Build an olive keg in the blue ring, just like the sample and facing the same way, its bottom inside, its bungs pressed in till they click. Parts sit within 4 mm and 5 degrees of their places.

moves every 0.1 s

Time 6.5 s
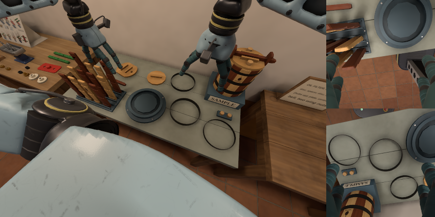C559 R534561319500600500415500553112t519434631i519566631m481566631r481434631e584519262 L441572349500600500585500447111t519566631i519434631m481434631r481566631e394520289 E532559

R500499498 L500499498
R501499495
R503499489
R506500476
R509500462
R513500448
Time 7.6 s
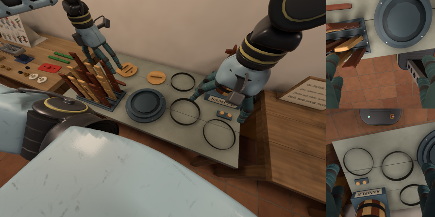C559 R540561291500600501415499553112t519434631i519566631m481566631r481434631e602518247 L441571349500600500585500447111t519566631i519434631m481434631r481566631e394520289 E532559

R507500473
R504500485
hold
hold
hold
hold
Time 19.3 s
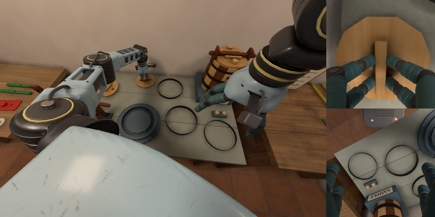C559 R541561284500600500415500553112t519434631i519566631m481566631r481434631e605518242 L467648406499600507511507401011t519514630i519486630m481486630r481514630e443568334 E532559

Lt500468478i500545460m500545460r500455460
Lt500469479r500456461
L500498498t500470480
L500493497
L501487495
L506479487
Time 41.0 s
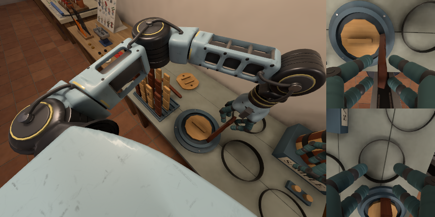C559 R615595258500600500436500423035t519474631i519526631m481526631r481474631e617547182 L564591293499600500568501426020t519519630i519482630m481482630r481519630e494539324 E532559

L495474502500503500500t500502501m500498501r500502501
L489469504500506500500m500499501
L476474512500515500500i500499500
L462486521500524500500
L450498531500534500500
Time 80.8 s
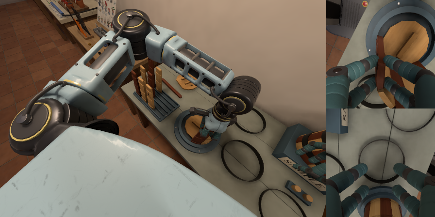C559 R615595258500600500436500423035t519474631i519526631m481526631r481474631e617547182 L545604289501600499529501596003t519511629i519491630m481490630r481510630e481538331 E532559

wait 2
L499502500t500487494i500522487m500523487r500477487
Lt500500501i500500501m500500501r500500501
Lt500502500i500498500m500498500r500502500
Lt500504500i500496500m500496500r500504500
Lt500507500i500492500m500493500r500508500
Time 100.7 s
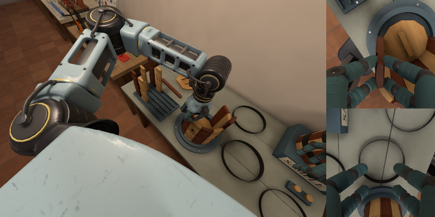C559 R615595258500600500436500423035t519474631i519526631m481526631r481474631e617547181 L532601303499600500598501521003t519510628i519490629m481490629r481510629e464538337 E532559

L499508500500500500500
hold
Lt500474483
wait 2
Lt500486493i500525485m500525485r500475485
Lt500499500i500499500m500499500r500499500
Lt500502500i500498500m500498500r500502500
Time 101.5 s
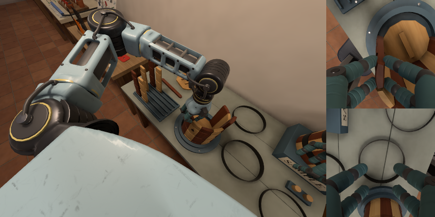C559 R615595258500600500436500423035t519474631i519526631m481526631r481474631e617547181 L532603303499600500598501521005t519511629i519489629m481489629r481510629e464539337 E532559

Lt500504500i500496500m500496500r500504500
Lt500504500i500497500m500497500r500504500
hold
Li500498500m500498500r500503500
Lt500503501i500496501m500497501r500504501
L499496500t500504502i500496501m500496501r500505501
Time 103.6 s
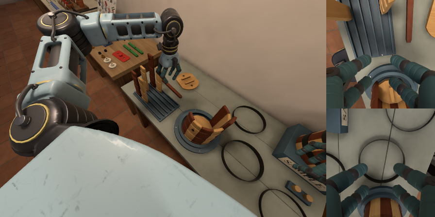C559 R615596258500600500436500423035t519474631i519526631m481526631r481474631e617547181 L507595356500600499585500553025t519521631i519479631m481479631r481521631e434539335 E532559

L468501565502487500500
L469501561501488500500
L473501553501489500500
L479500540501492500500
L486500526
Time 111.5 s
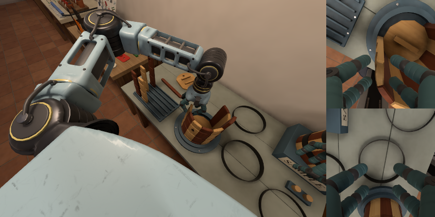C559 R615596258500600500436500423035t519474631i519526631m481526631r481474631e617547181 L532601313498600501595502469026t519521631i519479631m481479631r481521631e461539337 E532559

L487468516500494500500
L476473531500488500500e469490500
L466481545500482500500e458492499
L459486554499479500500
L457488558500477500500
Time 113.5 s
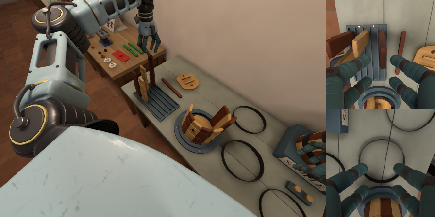C559 R615595257500600500436500423035t519474631i519526631m481526631r481474631e617547181 L484583391500600499576501565026t519521631i519479631m481479631r481521631e433537334 E532559

hold
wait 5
L500499499
hold
hold
L500505499500500501500
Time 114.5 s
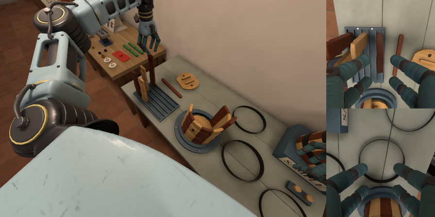C559 R615595257500600500436500423035t519474631i519526631m481526631r481474631e617547181 L484583392500600500575500566026t519521631i519479631m481479631r481521631e434537334 E532559

L499512499
L499519499500501501500
L499521499t500494500i500506499m500505500r500494500
L499519499t500490500m500510500r500490500
L499516499t500495500i500506500r500495500
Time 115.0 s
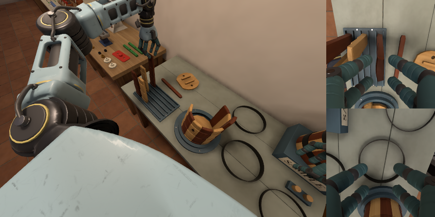C559 R615595257500600500436500423035t519474631i519526631m481526631r481474631e617547181 L484589393499600500575501566018t519516631i519482631m481483631r481517631e434539335 E532559

L499510499t500495500i500505500m500504500r500495500
Lt500497500i500504500m500503500r500496500
Lt500499500m500500501r500499500
Lt500489495i500516492m500517492r500483492
Lt500480489i500530482m500531481r500469481
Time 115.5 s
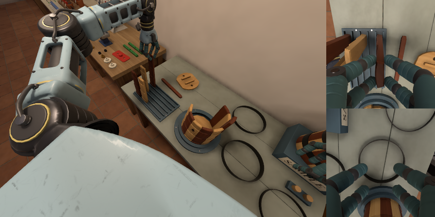C559 R615595257500600500436500423035t519474631i519526631m481526631r481474631e617547181 L484592393499600500575501566007t519511631i519488631m481488631r481512631e433540335 E532559

L500498499t500479487i500531480m500533478r500468479
L500492499t500481489i500528483m500530481r500471481
L500483498t500482490r500471482
L501471496500501500500t500481489i500530481m500532479r500469480
L504462492500504500500t500480488i500532479m500533477r500468478
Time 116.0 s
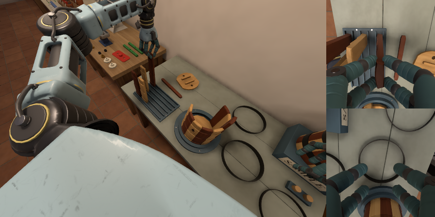C559 R615595257500600500436500423035t519474631i519526631m481526631r481474631e617547181 L484588392499600500575501566004t519509629i519489630m481490630r481510630e434539334 E532559

L514460481500513500500
L525464468500523500500m500534477r500467478
L536474456500531500500t500479488i500533478m500534476r500467477
L544484449500535500500i500533477m500535475r500466476e507490500
L549492445499538500500
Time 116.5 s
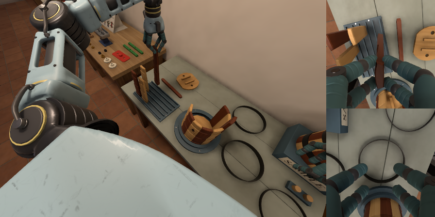C559 R615595257500600500436500423035t519474631i519526631m481526631r481474631e617547181 L494576381499600501591500542004t519509629i519489630m481490630r481510630e434535334 E532559

L552497444499539500500
L553499443499539500500
L554500443499539500500
L553501443499539500500
L554500443499539500500
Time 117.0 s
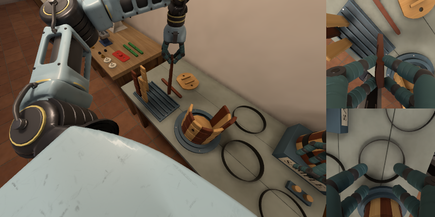C559 R615595258500600500436500423035t519474631i519526631m481526631r481474631e617547181 L514575360499600501600501492004t519509629i519489629m481490630r481510630e443532335 E532559

L553500443499539499500
L553500443499539499500e543493500
L552500444499538499500
L549502445499537500500m500536474
L536509450499531500500
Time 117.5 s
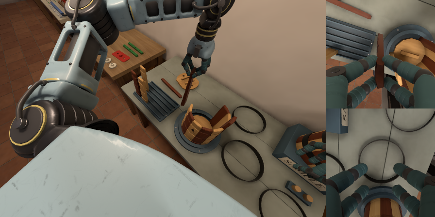C559 R615595258500600500436500423035t519474631i519526631m481526631r481474631e617547181 L534576339499600501583501444004t519509629i519489629m481490630r481510630e459530336 E532559

L520518457499525499500
L505521468499516499500
L495520479499510499500
L493514488
hold
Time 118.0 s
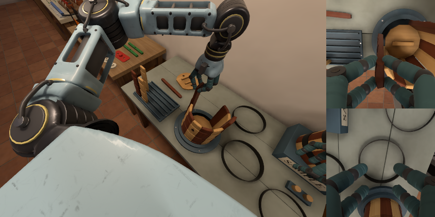C559 R615595258500600500436500423035t519474631i519526631m481526631r481474631e617547181 L539583327499600500567501426004t519509629i519489629m481490630r481510630e463533336 E532559

hold
hold
hold
L498499500
hold
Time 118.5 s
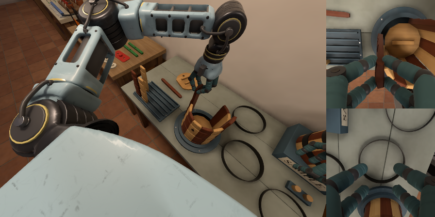C559 R615595258500600500436500423035t519474631i519526631m481526631r481474631e617547181 L538583326499600500567500425004t519509629i519489629m481490630r481510630e463533336 E532559

hold
L498499500
L497499500
hold
hold
L498499500
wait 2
L500499496
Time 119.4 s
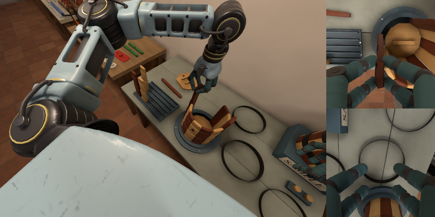C559 R615595258500600500436500423035t519474631i519526631m481526631r481474631e617547181 L538583326499600500567500425004t519509629i519489629m481490630r481510630e462533336 E532559

L501500491501501501500
L501501488501502501500t500479489m500536473
L500502487
L499504489
L498506493
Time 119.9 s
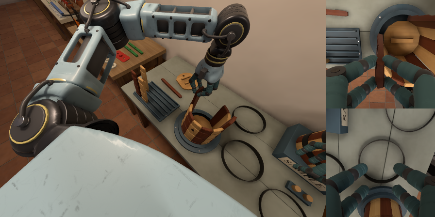C559 R615595258500600500436500423035t519474631i519526631m481526631r481474631e617547181 L538584323498600501565502424004t519510629i519489629m481490630r481510630e464533336 E532559

L497507496t500480489i500532478
L497507499
L497506500
L497506501
L498507500
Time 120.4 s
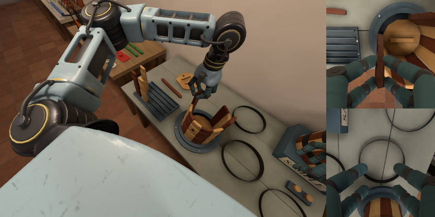C559 R615595258500600500436500423035t519474631i519526631m481526631r481474631e617547181 L538587322498600501565502424004t519510629i519489629m481490630r481510630e464534336 E532559

L498509500
L499510499
L499509499
L499506499
hold
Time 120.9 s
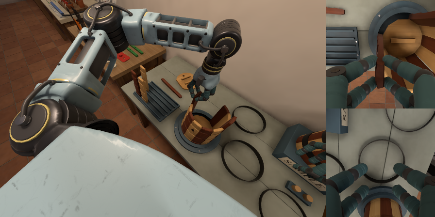C559 R615595258500600500436500423035t519474631i519526631m481526631r481474631e617547181 L538590322498600501565502424004t519510629i519489629m481490630r481510630e464536336 E532559

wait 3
Lt500490495i500517491m500520489r500481490
Lt500499500i500499500m500499500r500499500
Lt500502500i500498500m500498500r500502500
Lt500504500i500496500m500496500r500504500
Lt500508500i500493500m500493500r500508500
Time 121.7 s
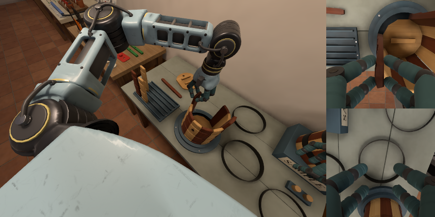C559 R615595258500600500436500423035t519474631i519526631m481526631r481474631e617547181 L538591322498600501565502424010t519512630i519486630m481487631r481513630e464536336 E532559

Lt500509501i500492501m500491500r500509500
Li500495501m500494500r500506500
Lr500503501
L499496500i500499501
L499490500
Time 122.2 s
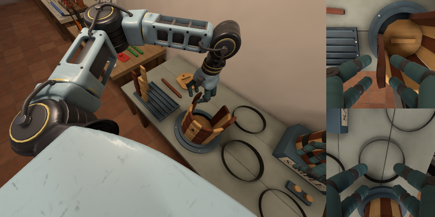C559 R615595258500600500436500423035t519474631i519526631m481526631r481474631e617547181 L538591322498600501565502424025t519521631i519480631m481479630r481521631e464536336 E532559

L497480501500499500500
L493471502500497500500m500500501
L483470508500490500500
L468479516500480500500
L454489524500471500500
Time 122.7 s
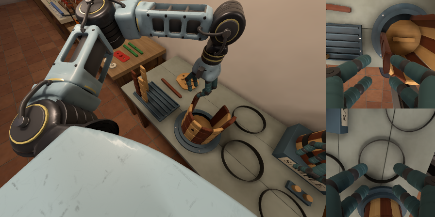C559 R615596258500600500436500423035t519474631i519526631m481526631r481474631e617547181 L534582324498600501571502430025t519521631i519479631m481479631r481521631e460533336 E532559

L443496531500464499500e442501500
L437499534500460500500e437502496
L434501535500457500500
L434504535500456500500
L434509535500456500500
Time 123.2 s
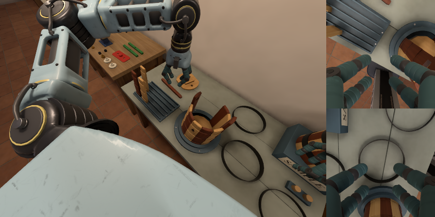C559 R615596258500600500436500423035t519474631i519526631m481526631r481474631e617547181 L512581337500600500597500475025t519521631i519479631m481479631r481521631e436534335 E532559

L435515535500456500500
L435521534500456500500
L437524533500456500500
L438526532500457501500
L443525530501460501500
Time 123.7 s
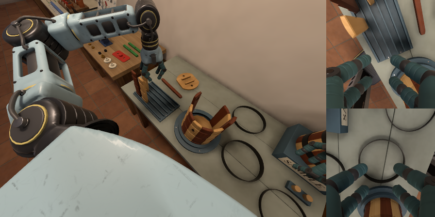C559 R615596258500600500436500423035t519474631i519526631m481526631r481474631e617547181 L488589350501600499595499532025t519521631i519479631m481479631r481521631e415541326 E532559

L449523527501465501500
L460518521501472501500
L471513515501480501500
L481507509501487501500
hold
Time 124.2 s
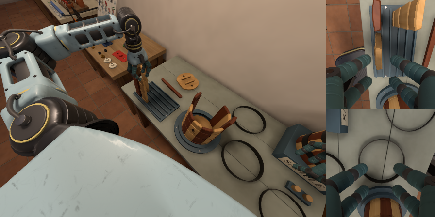C559 R615596258500600500436500423035t519474631i519526631m481526631r481474631e617547181 L474595358500600500577500563025t519521631i519479631m481479631r481521631e407545320 E532559

L495501501500497500500
hold
hold
hold
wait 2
L501500498
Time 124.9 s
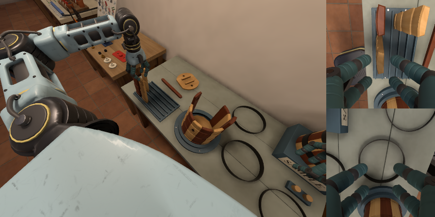C559 R615596258500600500436500423035t519474631i519526631m481526631r481474631e617547181 L472596359500600500575500566025t519521631i519479631m481479631r481521631e406545319 E532559

L502500498
hold
hold
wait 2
L498505499
L498512500
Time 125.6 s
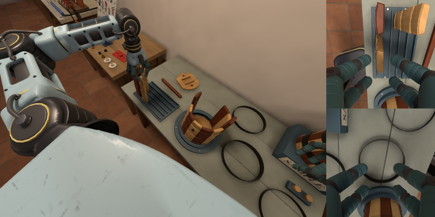C559 R615596258500600500436500423035t519474631i519526631m481526631r481474631e617547181 L473596359500600500575500566025t519521631i519479631m481479631r481521631e406545320 E532559

L498518500500501500500
L498521500t500495501i500506500m500506500r500494500
L499519499t500490501
L499516499t500490500i500506500m500506500r500494500
L499510499501500500500i500506500m500506500r500494500
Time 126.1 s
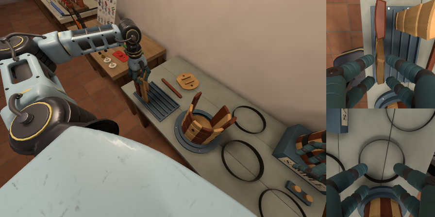C559 R615596258500600500436500423035t519474631i519526631m481526631r481474631e617547181 L472603359500600500575500566013t519513632i519484631m481484631r481516631e406547320 E532559

Lt500496498i500505498m500505498r500495498
Lt500490495i500516493m500516493r500484493
Lt500484492i500524487m500524487r500476487
Lt500483492i500525487m500525487r500475487
L500498499t500482491i500528484m500528484r500473484
